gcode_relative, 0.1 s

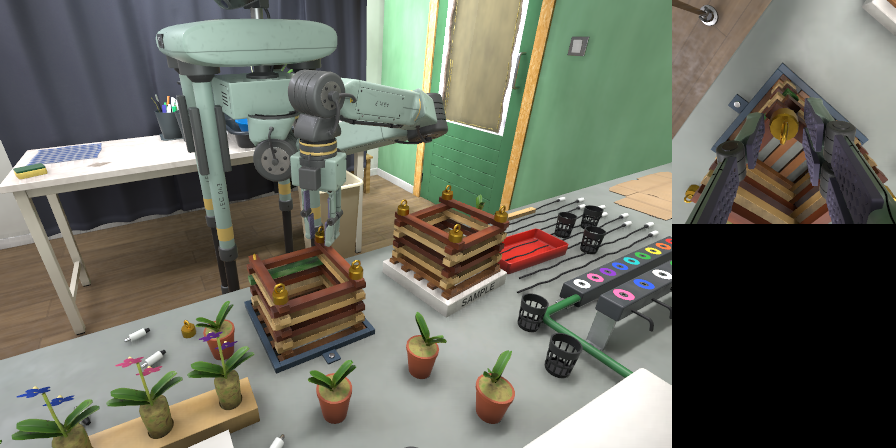R 538 -36 139, 0 0 -100, 77 64 0, 32. Base. Camera 1097 -297 471, -79 41 -46, 47 88 -1

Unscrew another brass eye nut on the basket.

G91 G1 X0.3 Y0.1 Z0.3 A0.0 B0.0 C12.2 S18.4
